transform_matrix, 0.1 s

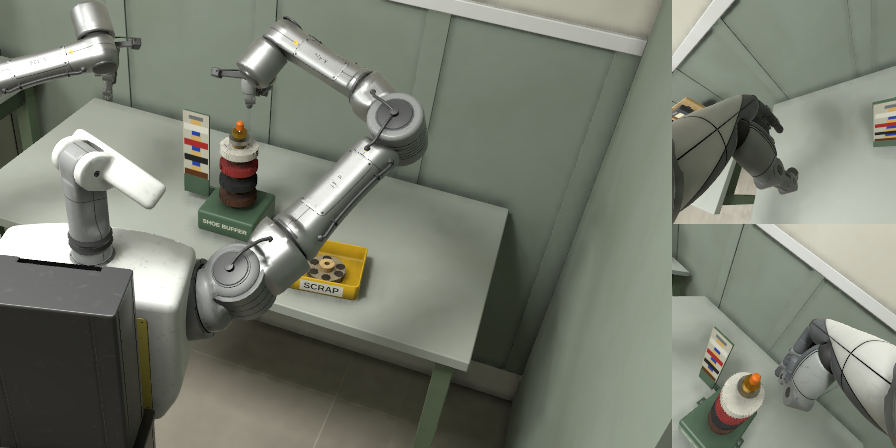R 674 -164 1087, 22 7 -97, 97 3 23, 0, tips 22 47 87, 19 49 134, 7 47 80, -11 43 71. L 717 165 1059, 0 0 -100, -98 -20 0, 41, tips 13 -11 130, 16 -91 131, 6 -47 80, -11 -43 71. Base. Camera -850 -347 1929, 80 -2 -60, 5 -99 10
right matrix: -0.047 0.973 0.224 0.674 0.997 0.032 0.070 -0.164 0.061 0.227 -0.972 1.087; gripper: 0.000; thumb: 0.022 0.047 0.087; index: 0.019 0.049 0.134; middle: 0.007 0.047 0.080; ring: -0.011 0.043 0.071
left matrix: 0.203 -0.979 0.000 0.717 -0.979 -0.203 0.000 0.165 0.000 0.000 -1.000 1.059; gripper: 0.041; thumb: 0.013 -0.011 0.130; index: 0.016 -0.091 0.131; middle: 0.006 -0.047 0.080; ring: -0.011 -0.043 0.071
base: 0.000 0.000 0.000

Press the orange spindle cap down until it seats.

right matrix: -0.043 0.989 0.142 0.668 0.998 0.037 0.041 -0.211 0.036 0.143 -0.989 1.102; thumb: 0.023 0.048 0.087; index: 0.019 0.052 0.134
left matrix: 0.203 -0.979 -0.002 0.718 -0.979 -0.203 0.000 0.164 0.000 0.001 -1.000 1.058; thumb: 0.013 -0.012 0.130; index: 0.016 -0.091 0.130
